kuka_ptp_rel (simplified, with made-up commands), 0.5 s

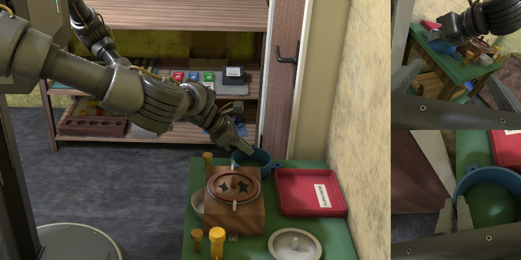R joints 64 -1 -104 69 -30 -56 -54, 631 54 36, 72 10 -69, 14 -99 0, 7. L joints 2 43 -52 103 8 12 -138, 444 145 61, 67 -74 -9, -71 -67 22, 110. Torso joints 705. Camera 525 -1077 793, -3 85 -52, 100 4 0

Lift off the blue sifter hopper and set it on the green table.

R: PTP_REL {A1 -0.03, A2 -0.03, A3 -0.01, A4 -0.17, A5 0.16, A6 0.20, A7 0.00}
R: GRIP(26.8)
L: PTP_REL {A1 -0.02, A2 0.03, A3 0.01, A4 0.07, A5 0.01, A6 -0.03, A7 -0.01}
